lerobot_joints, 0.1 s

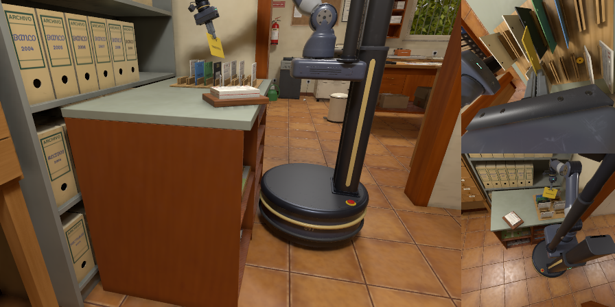R joints -6 52 53 1 95 -80, 568 60 1010, -34 -3 -94, 94 -7 -34, 1. Torso joints 533. Base. Camera 74 1410 968, 26 -89 -38, -96 -29 1
{"j1.pos": -6.4, "j2.pos": 52.1, "j3.pos": 52.6, "j4.pos": 0.6, "j5.pos": 95.1, "j6.pos": -79.9, "grip.pos": 1, "t1.pos": 533.0, "forward.pos": 0.0, "left.pos": 0.0, "turn_left.pos": 0.0}

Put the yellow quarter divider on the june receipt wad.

{"j1.pos": -9.3, "j2.pos": 53.7, "j3.pos": 52.0, "j4.pos": 7.5, "j5.pos": 100.9, "j6.pos": -73.9, "grip.pos": 0, "t1.pos": 533.0, "forward.pos": 0.0, "left.pos": 0.0, "turn_left.pos": 0.0}
